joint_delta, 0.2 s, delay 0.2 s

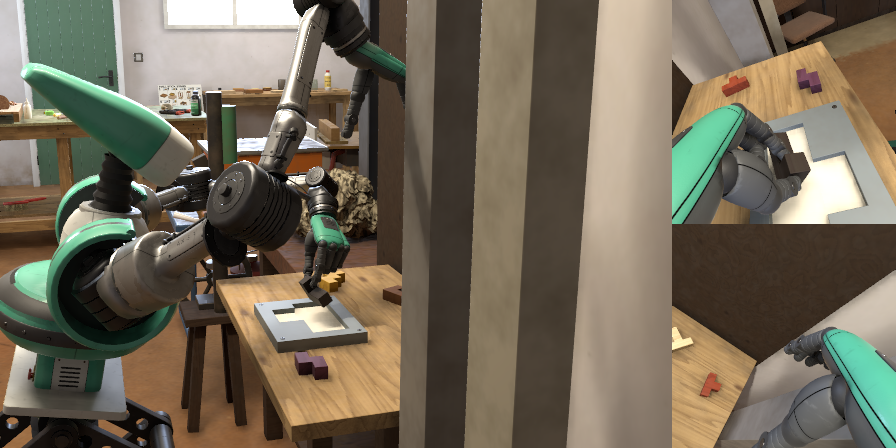R joints 139 43 -65 78 -95 115 -146, 479 -244 434, 0 0 -100, 100 0 0, 96, tips 15 -12 123, 21 106 124, 4 106 125, -13 107 122, -28 104 102. L joints 105 54 -86 99 132 -73 -33, 454 97 91, -32 -12 -94, -16 99 -7, 8, tips 15 -31 124, 15 -62 125, 7 -45 63, -10 -42 57, -22 -42 51. Torso joints 180. Base. Camera 52 -1394 584, 28 93 -24, 96 -29 0

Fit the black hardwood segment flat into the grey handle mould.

L511649523700321633411492t504465483i507537480m500500500r499499499l500500500 B500500500
